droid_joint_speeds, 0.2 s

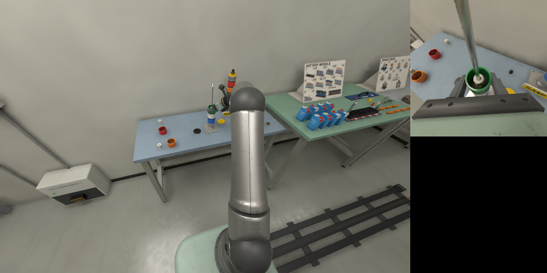R joints 14 41 -11 79 69 52 82, 745 -125 909, 63 44 -64, 57 -82 -1, 52. Torso joints 380. Base. Camera 12 128 1396, 70 -20 -69, -27 -96 0

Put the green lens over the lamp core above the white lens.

[0.00, 0.00, 0.00, 0.01, 0.01, -0.01, -0.01, 0.61, 0.000, 0.000, 0.000, 0.00]
